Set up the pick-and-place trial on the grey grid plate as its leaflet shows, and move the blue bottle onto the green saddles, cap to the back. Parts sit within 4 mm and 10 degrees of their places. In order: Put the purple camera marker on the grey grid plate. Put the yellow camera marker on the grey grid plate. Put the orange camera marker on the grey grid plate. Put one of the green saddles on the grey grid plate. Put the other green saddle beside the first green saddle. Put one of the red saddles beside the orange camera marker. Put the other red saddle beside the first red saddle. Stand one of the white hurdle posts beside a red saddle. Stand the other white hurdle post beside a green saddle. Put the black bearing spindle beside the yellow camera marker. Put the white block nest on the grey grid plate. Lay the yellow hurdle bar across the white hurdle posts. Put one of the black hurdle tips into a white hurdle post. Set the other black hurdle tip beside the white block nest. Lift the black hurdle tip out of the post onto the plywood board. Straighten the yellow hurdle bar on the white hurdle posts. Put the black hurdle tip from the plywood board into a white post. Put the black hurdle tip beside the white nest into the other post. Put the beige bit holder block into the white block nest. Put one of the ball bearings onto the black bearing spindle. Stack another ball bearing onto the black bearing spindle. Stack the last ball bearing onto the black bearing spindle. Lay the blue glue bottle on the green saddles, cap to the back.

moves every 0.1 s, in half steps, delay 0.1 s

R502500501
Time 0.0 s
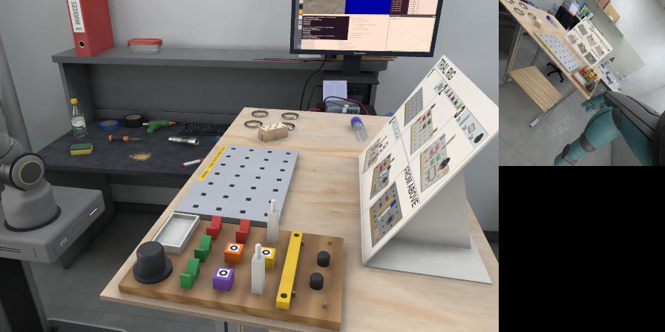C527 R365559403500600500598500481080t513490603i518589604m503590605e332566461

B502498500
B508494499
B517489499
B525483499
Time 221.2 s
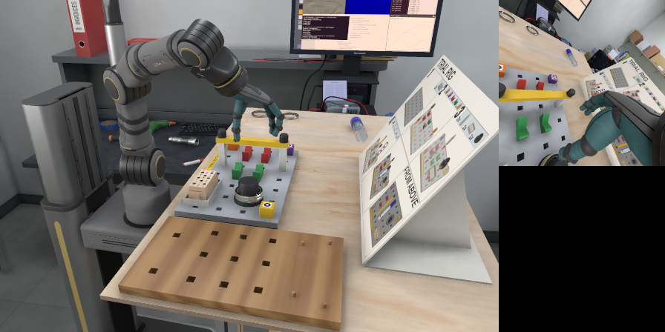C527 R504575442501600501592499539068t513499604i517580605m504579605e430558481

R537526642502510501500e550512672
R537528642500510500500e538526658
R535526641500510500500e524536641
R535526641500510500500e508540623
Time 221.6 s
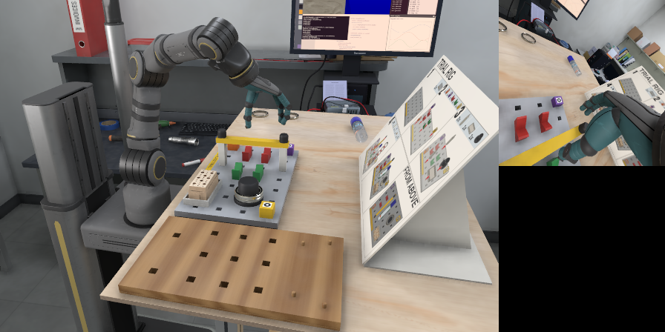C527 R510578465501600501594499534068t513499604i517580605m504579605e437558508

R534524643502510501500e496542609
R534526643502510501500e488544597
R534526643500508500500e485546589
R534526643501508498500e483548580
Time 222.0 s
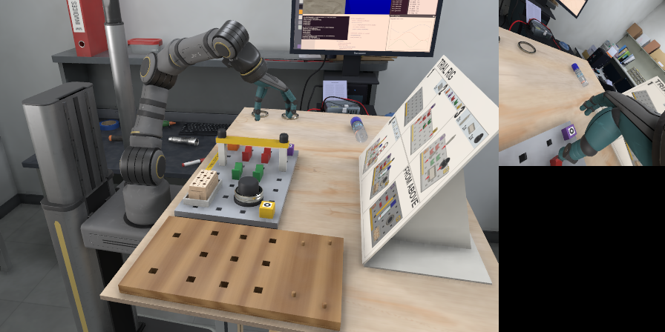C527 R515582488501600501596499529068t513499604i517580605m504579605e438565526

R535526641501510498500e482548571
R535526641502510501500e486548564
R535526641502510501500e489548556
R536526644502508501500e491548551
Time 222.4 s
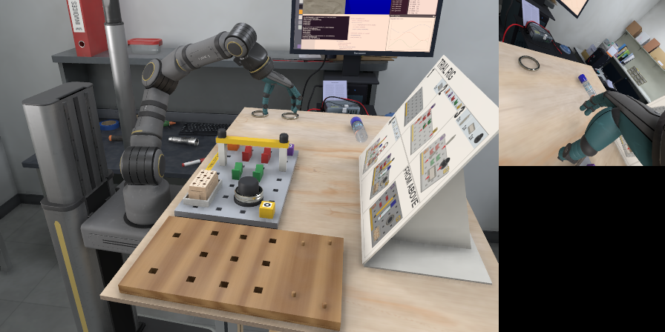C527 R521586510501600501597499524068t513499604i517580605m504579605e435572538

R536526644501508498500e495546546
R537526642501508498500e500546541
R535530641500510500500e506546537
R534534639500510500500e512544532
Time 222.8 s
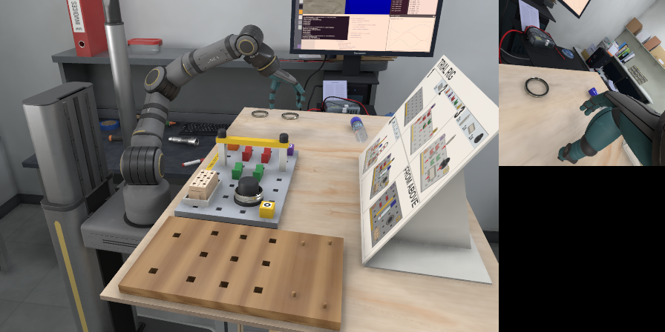C527 R527590533501600501598499519068t513499604i517580605m504579605e435579546

R530540626502508501500e511546529
R527546610503508499500
R519550576
R511548544
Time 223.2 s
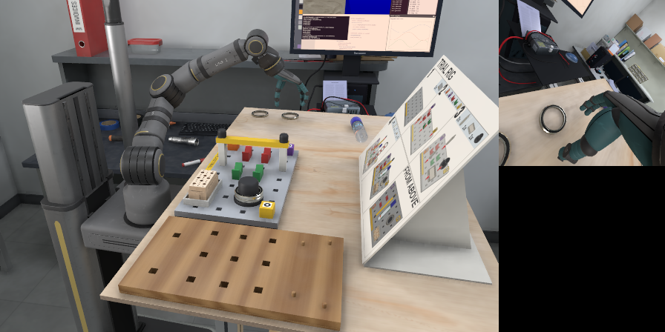C527 R532596554501600501599499514068t513499604i517580605m504579605e437586551

R505534519
R502518505
R500508500500502500500
hold
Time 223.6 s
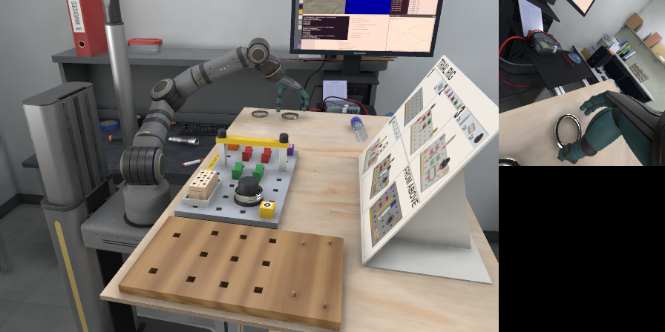C527 R533602560501600501599499513068t513499604i517580605m504579605e436590553

R502500496
R502498496500500500500
R502500496
R502510496
R502520496
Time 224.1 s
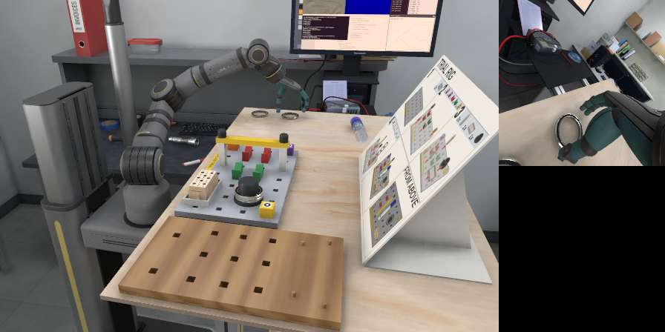C527 R533603560501600501599499512068t513499604i517580605m504579605e436590553

R502526496
R499524497
R499516497
hold
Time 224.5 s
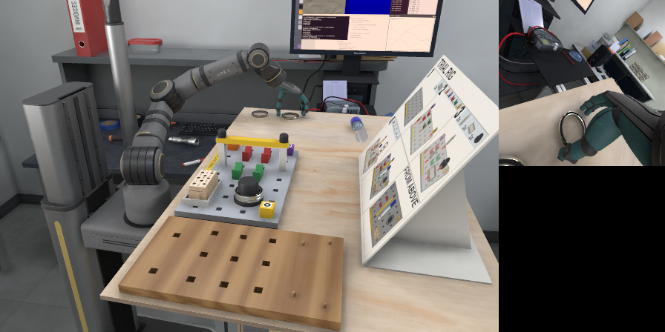C527 R533606560501600501599499512068t513499604i517580605m504579605e435591554

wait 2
Rt500504500i500498500m500497501
R501500498t500506500i500496500m500494501
Ri500496500
R501500498t500506500i500496500m500495500
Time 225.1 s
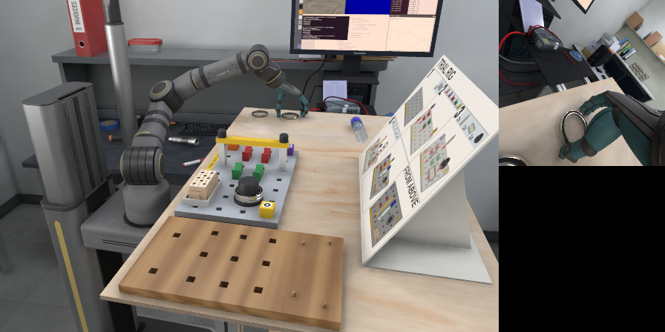C527 R533607560501600501599498512063t513502604i517577605m504578605e435591554

R501500498t500506500i500496500m500495500
Rt500506500i500496500m500495500
Rt500506500i500496500m500495500
R502498496t500500501i500501500m500495500
Rt500503500i500499500m500499500
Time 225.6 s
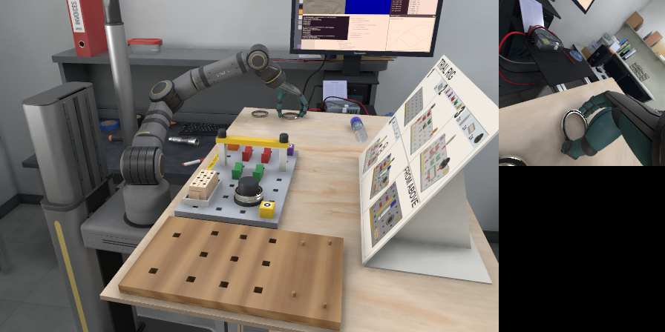C527 R533607560501600501599499512055t512505605i517574605m504572605e435591554

Rt500506500i500497500
Rt500508500
Rt500506500m500499500
Rm500498500
R501498498
R501490498
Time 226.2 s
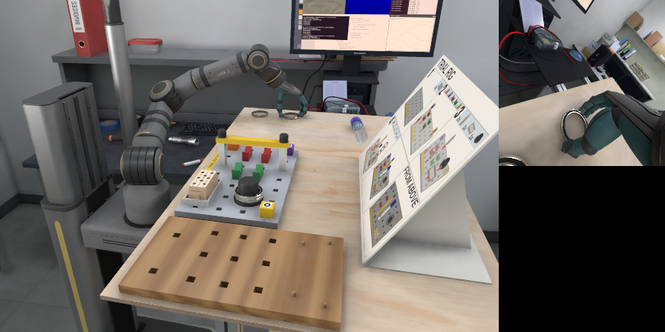C527 R533606560501600501599499512054t513507605i518574605m504573606e435591554

R500482496
R498472484
R495466467
R487462440e497480488
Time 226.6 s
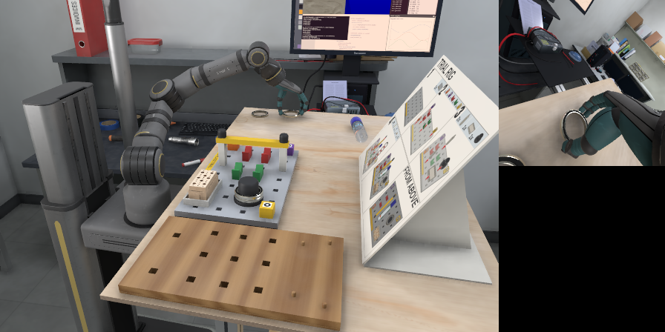C527 R533604559501600501599499512053t513507605i518574605m504573606e435590553

R480460411e493476486
R473460386e490470483
R468460366e491462476
R466462357e493458471
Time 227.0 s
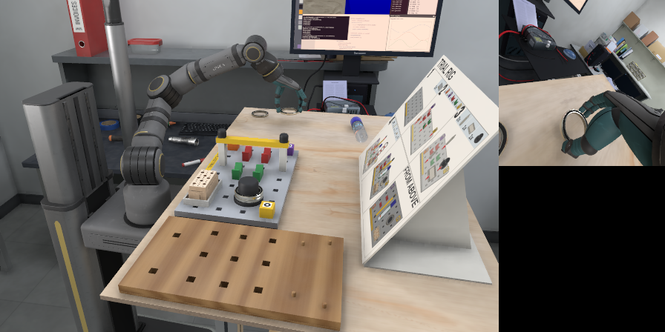C527 R530598545501600501599498512053t513507605i518574605m504573606e434587551

R466462352e499456467
R466464352e505456463
R464464351e509456458
R465464350e514454454
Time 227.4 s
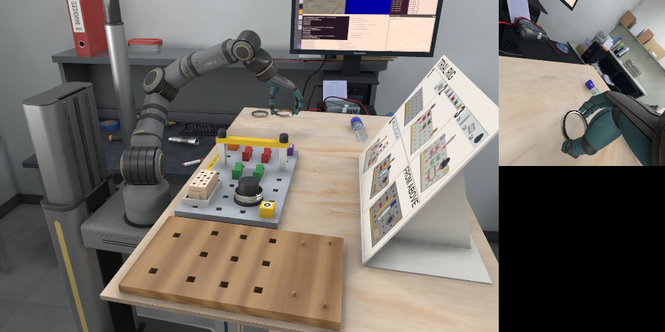C527 R524592523502600501599498512053t513507605i518574605m504573606e434580546

R465464350e518452449
R465464350e521452442
R464464351e522452435
R464464351e521452426
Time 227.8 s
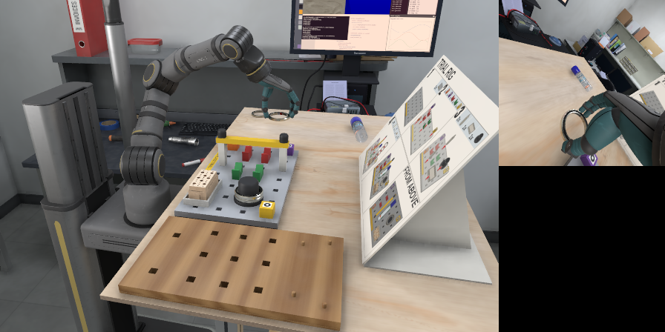C527 R518586500501600501599498512053t513507605i518574605m504573606e436572539

R464464351e520452419
R465464350e516454409
R467464350e511456400
R467464350e504458391
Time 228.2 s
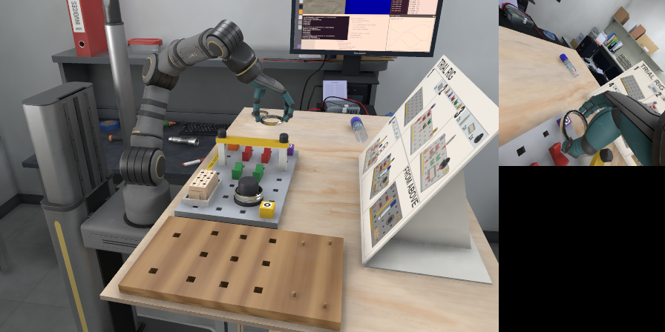C527 R513581477501600501599499512053t513507605i518574605m504573606e439565526

R464464351e493462379
R464466351e476468363
R464470351e455476343
R462478351e434490325
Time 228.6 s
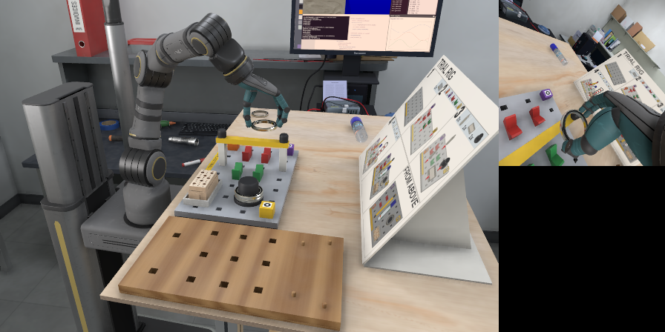C527 R507575454501600501599499512053t513507605i518574605m504573606e438558508

R464492351e434508325
R468522368
R477554392
R487578429
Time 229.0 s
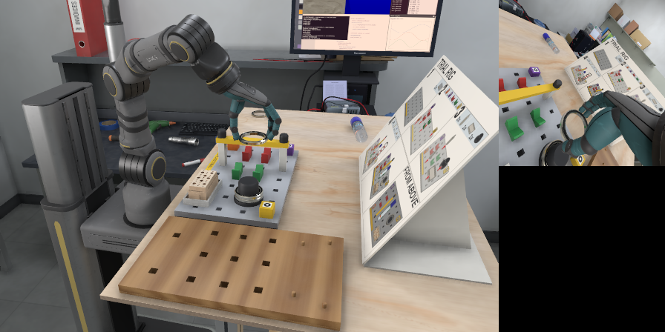C527 R501575432501600502599499512053t513507605i518574605m504573606e428558482

R494582463
R496570483
R499554493
R501534498
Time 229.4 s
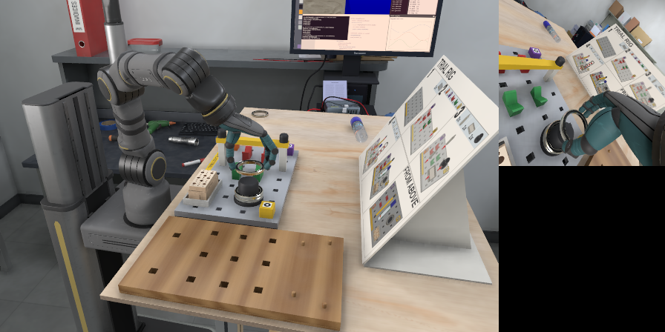C527 R500587425501600501599499512053t513507605i518574605m504573606e426559478

hold
hold
hold
hold
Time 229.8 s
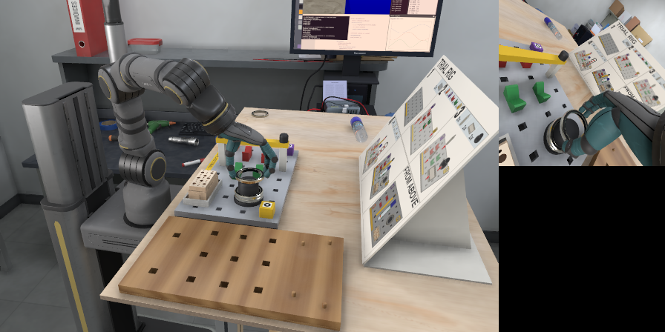C527 R500590425501600501599499512053t513507605i518574605m504573606e426559479

R501502498
R499504497
hold
R498504499
R498508499
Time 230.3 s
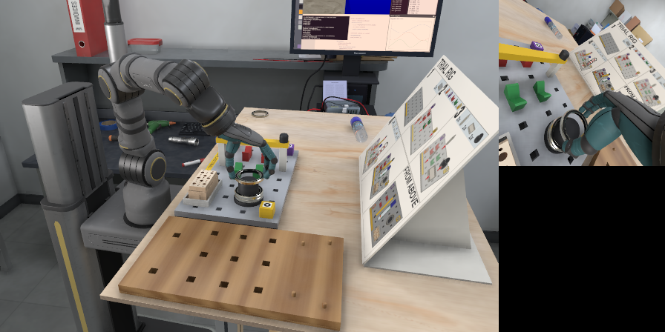C527 R499591425501600501599499512053t513507605i518574605m504573606e426559479

R498512499
R501520498
R501526498
R501530498
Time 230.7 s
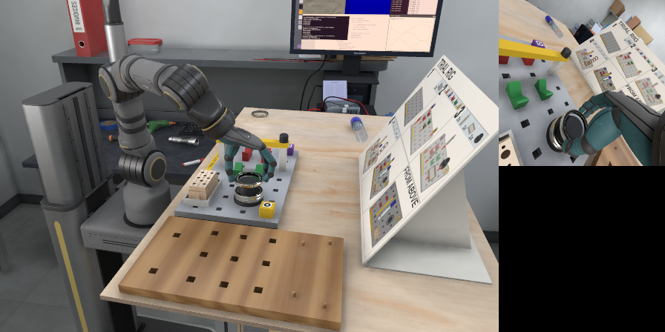C527 R499593425501600501599499512053t513507605i518574605m504573606e426558480

R502528501
R502520501
hold
hold
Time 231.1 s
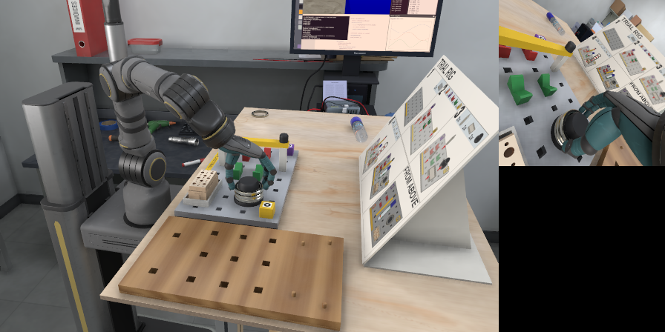C527 R499597425501600501599499512053t512507605i518573605m504573606e426558480

hold
hold
Rt500503500i500498500m500499500
R501498498t500499500i500499500m500499500
Ri500501500m500501500
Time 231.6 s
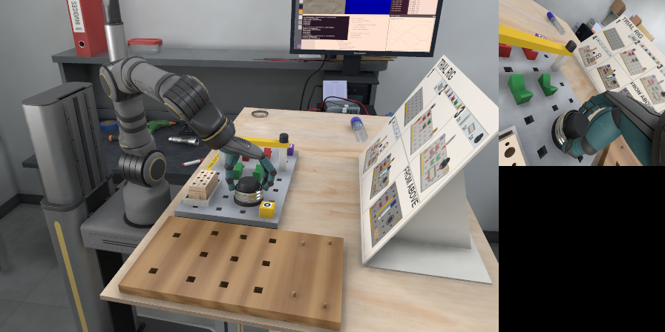C527 R499598425501600501599499512054t512507605i518574605m504573606e426558481

Rt500498500i500502500m500502500
Rt500498500i500503500m500503500
R502494501t500497500i500503500m500504500
R502472501500498500500t500494500i500504500m500505500
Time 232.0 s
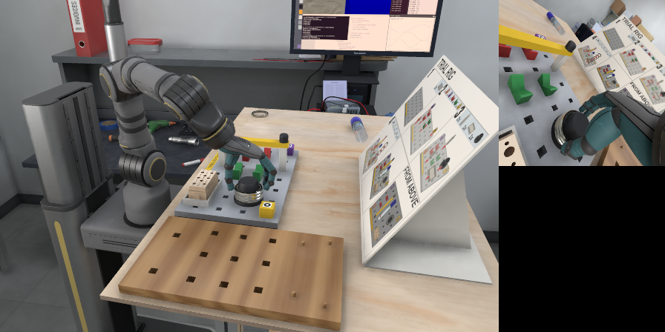C527 R499597425501600501599499512058t512505605i518576605m504575606e426558480

R501446507
R503422529500494500500
R504412561500492500500i500501500
R506426596502490501500
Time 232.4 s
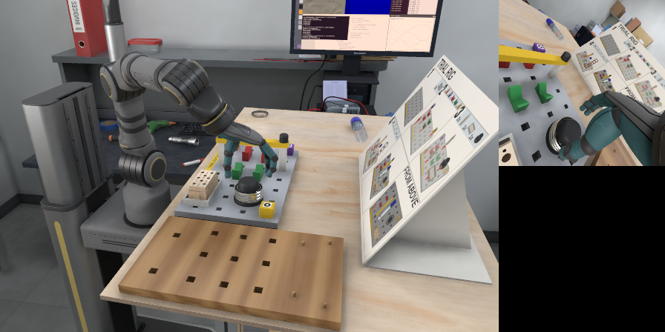C527 R499589427501600501599499513067t512499605i518579605m504579606e427558481

R510452624501490503500
R512478638501490503500e592512664
R513494645500490500500e578528662
R511502646501490498500e551540649
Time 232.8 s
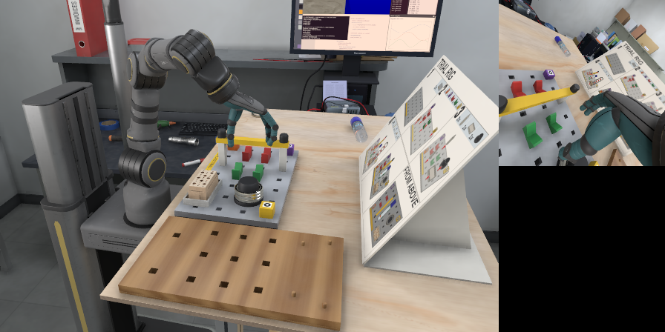C527 R500581446500600501598500519068t512499605i518579605m504580606e436557499

R509506650501490498500e524544635
R507508649501490498500e506548622
R507508649502490501500e493550612
R507510649502490501500e482552601
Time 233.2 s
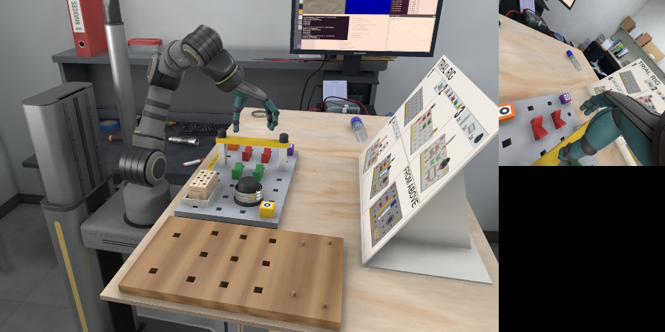C527 R502582469501600500597499524068t512499605i518579605m504580606e443563521

R507510649502490501500e475554594
R508510647502490501500
R508510647503490499500e445544568
R508510647502490501500
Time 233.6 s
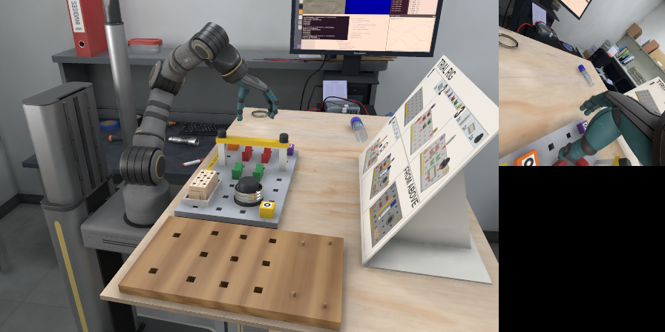C527 R504584492501600500596499529068t512499605i518579605m504580606e440572537

R508510647502490501500
R509510646500490500500e453546547
R509510646501490498500e461548544
R509510646503490499500e475554544
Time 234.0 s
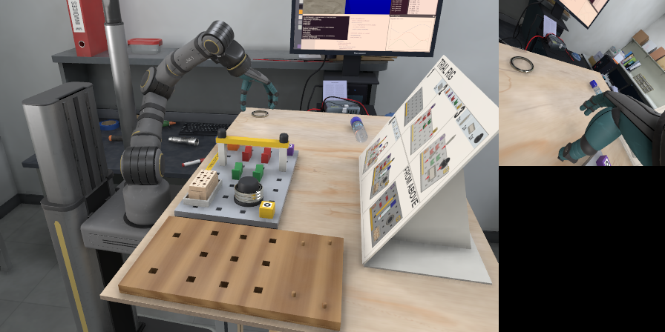C527 R505585516501600500594499534068t512499605i518579605m504580606e431578545

R508510647502490501500e480550537
R509514646502490501500e482546531
R509516646502490501500e487548529
R510524644503490499500e488548528
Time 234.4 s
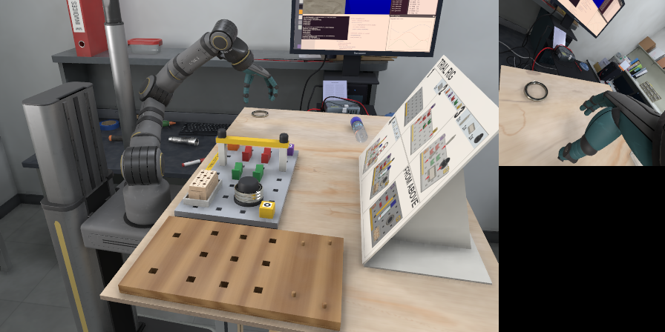C527 R507587539501600501592499538068t512499605i518579605m504580606e428587552

R508536637502490501500e489548526
R507554614502492501500e487554525
R506570587502492501500e493566527
R504570552e493568525
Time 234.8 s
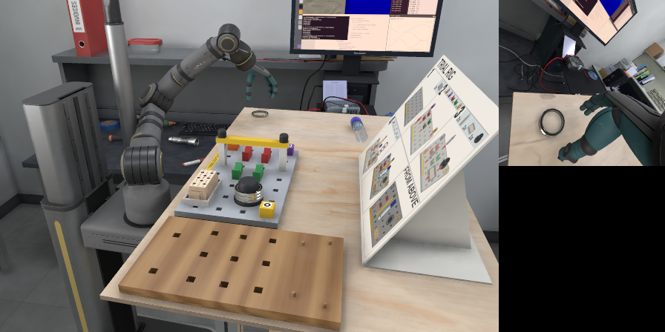C527 R508593560500600501590499543068t512499605i518579605m504580606e426594556

R504560526501496498500e499560522
R503540508e501540513
Re501522507
hold
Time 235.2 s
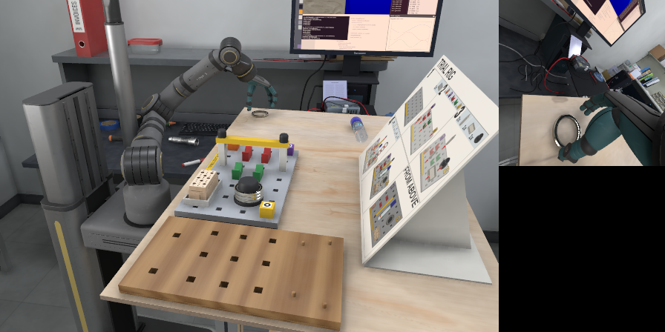C527 R509602565501600501589498545068t512499605i518579605m504580606e426603560

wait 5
R500500496
hold
hold
hold
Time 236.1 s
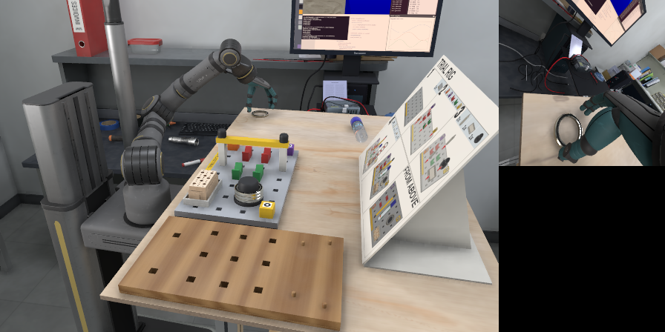C527 R508603565501600501589498545068t512499605i518579605m504580606e425605560

R502510496
R502520496
R501526498e500520504
R501522498e502524505
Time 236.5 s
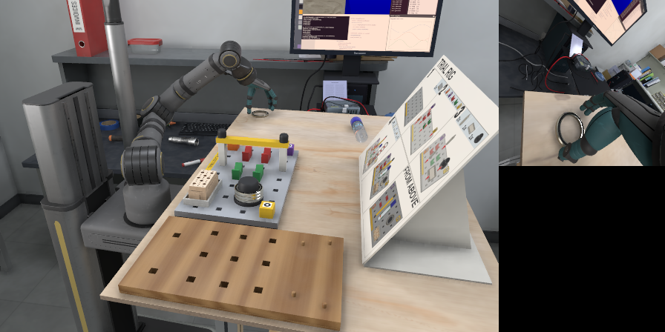C527 R508605565501600501589498545068t512499605i518579605m504580606e425605560

R501516498e505520504
Re501512503
hold
hold
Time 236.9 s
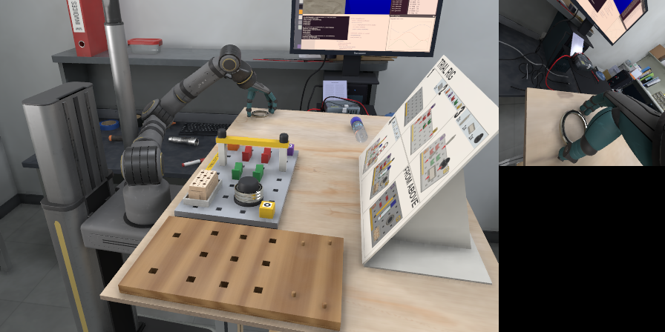C527 R508607565502600501589498545068t512499605i518579605m504580605e425608561

hold
R502502496t500505500i500495500m500495500
R502500496
R502498496
Rt500505500i500495500m500495500
R501498498t500505500i500495500m500495500
Rt500505500i500495500m500495500
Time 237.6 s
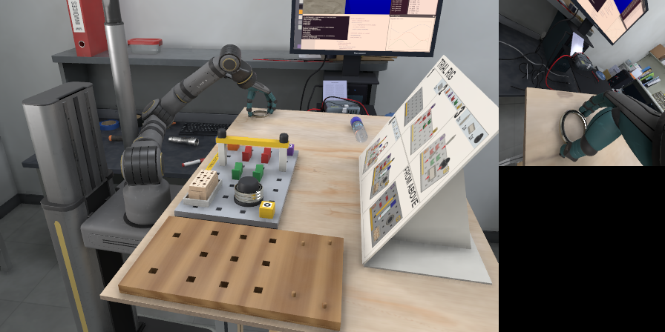C527 R508607565501600501589498545059t512503604i518574605m504575605e425608561

R501498498t500501500i500501500m500495500
Ri500501500m500495500
Rt500503500i500499500m499500500
Rt500507500i500496500m499500500
hold
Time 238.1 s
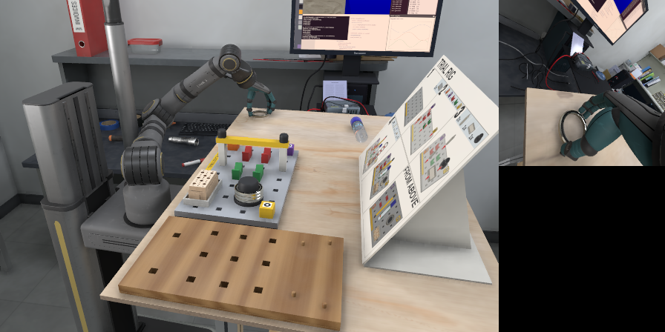C527 R508606565501600501589498545055t513504604i518572605m503571606e425608561

R501498498m500498499
Ri500496500
R501496498
R502490496
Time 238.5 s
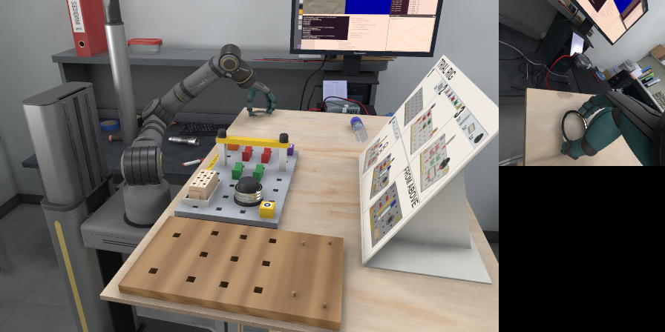C527 R508606565501600501589498545053t512505604i518572605m503571605e425608561

R502480496e498478495
R501466494e498462490
R500452489502502501500e497452486
R499438467500504500500e502442481
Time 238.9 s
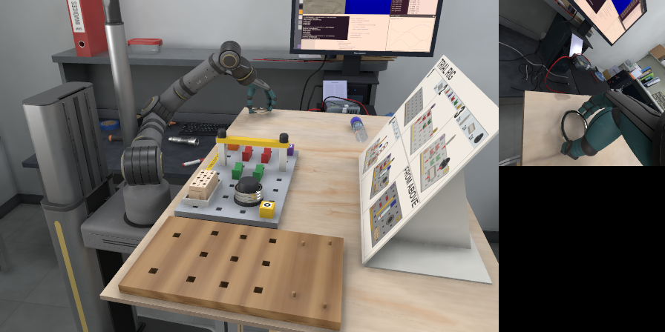C527 R508603565501600501589499545053t512505604i518572605m503571605e425605560

R498430438500506500500e503436477
R496434403500508500500
R495444376500510500500
R492460357500510500500
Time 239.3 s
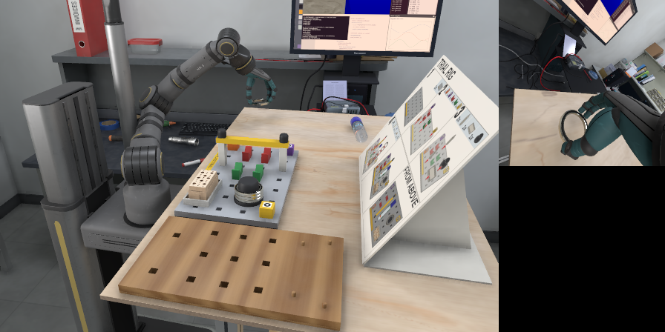C527 R508593555501600501591498542053t512505604i518572605m503571605e425596557

R492470348500510500500
R491478346500510500500
R491480344500510500500
R491482344499510502500
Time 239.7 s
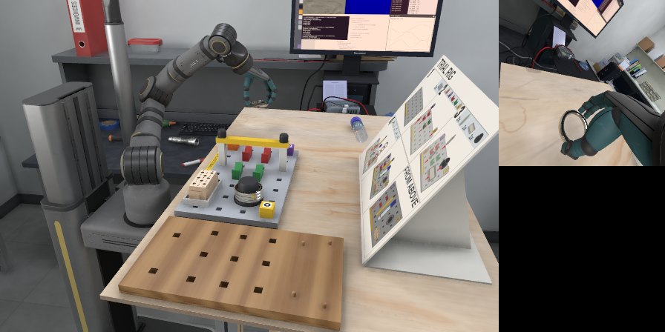C527 R506588532502600502593498537053t512505604i518572605m503571605e427588553

R491484344499510502500
R492484342498510499500e537444449
R491484344498510499500e542446442
R491484344498510499500e543446436
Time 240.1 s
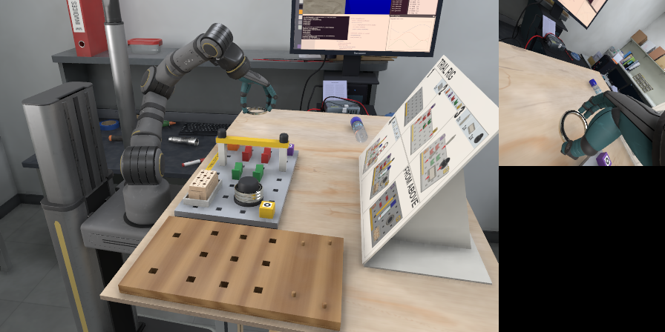C527 R505586508502600502595498532053t512505604i518572605m503571605e431578545

R491482344500510500500e539444425
R491484344500510500500e535444415
R491484344500512500500e530446406
R491484344498512499500e522448398
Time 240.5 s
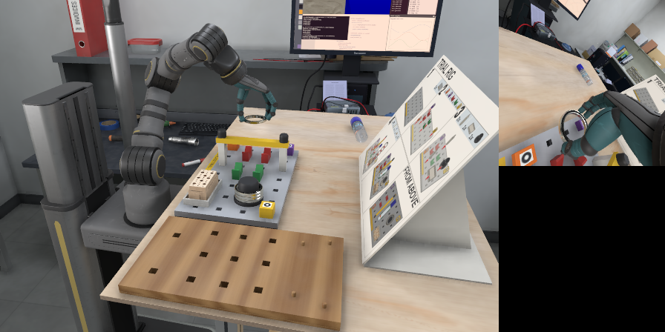C527 R503583484502600502596498527053t512505604i518572605m503571605e438569534

R493484345498510499500e511450389
R491484344498510499500e500454378
R491484344498510499500e486460367
R491488344500510500500
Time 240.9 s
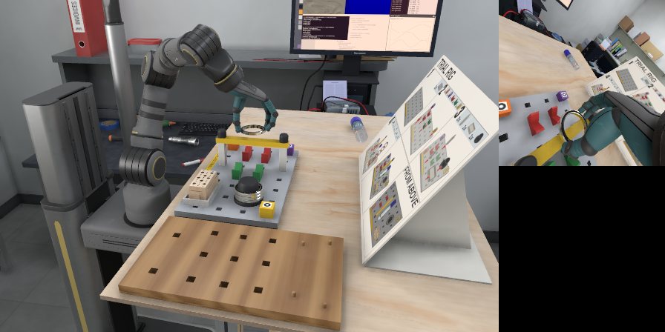C527 R502581460501600502598498521053t512505604i518572605m503571605e440561517

R492492346498510499500
R493500355499510497500
R494512369497510497500
R498534399497510497500
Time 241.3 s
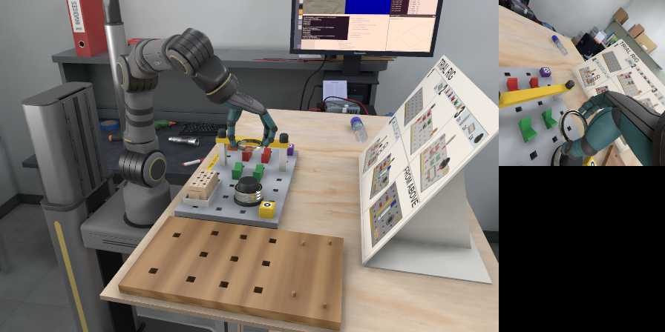C527 R500580436501600502599499517053t512505604i518572605m503571605e432557492

R502554431
R503558462498506499500
R503550484
R502532494
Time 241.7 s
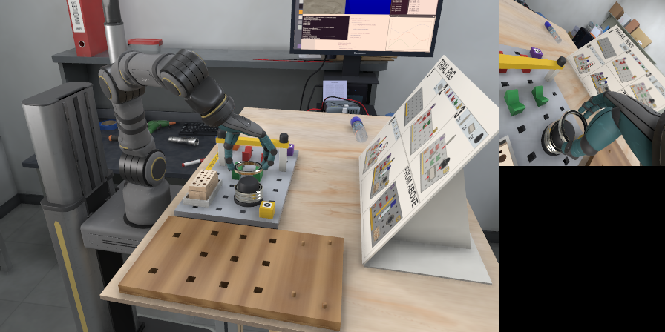C527 R499588425502600501599498513053t512505604i518572605m503571605e427559479

hold
R503506499
hold
Rt499505500i499496500m501498500
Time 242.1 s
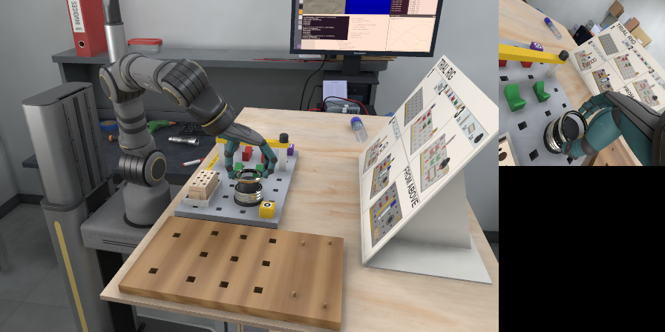C527 R499591425502600501599498512053t512505604i518572605m503571605e427558480

hold
R500500500
hold
R501500498502500501500
R502502496506500502500
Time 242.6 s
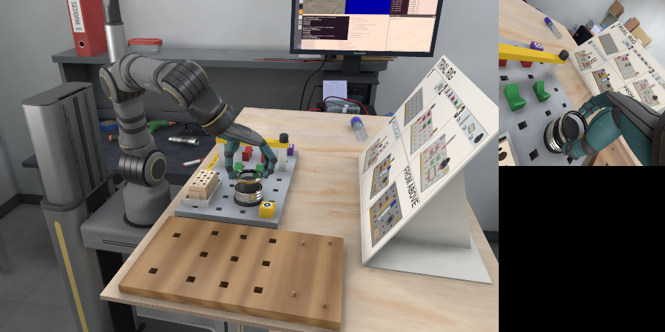C527 R499591425502600501599498512053t511505604i517572605m504571605e427558480

R502508494507500503500
R502514496
R501520498
R500526500
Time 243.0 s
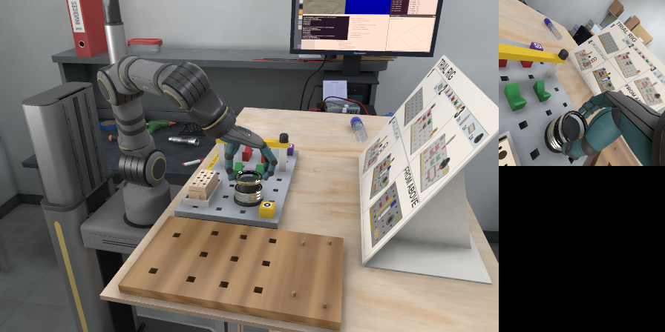C527 R499592424501600504599499512053t511505604i517572605m504571605e426559477

R500524500
hold
R503508499
hold
